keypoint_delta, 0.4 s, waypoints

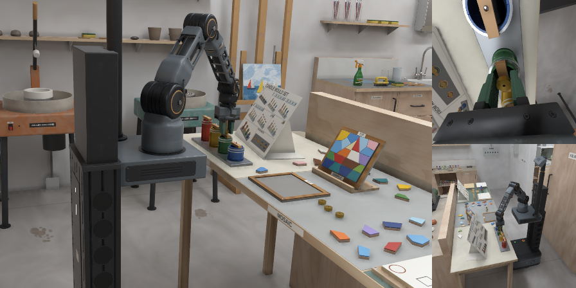R 68 468 1923, 0 100 -1, -92 0 -39, 24. Base. Camera 1426, 1 27 96, 100 -5 0

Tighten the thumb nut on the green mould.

R498499500519500479482500523 B500500500
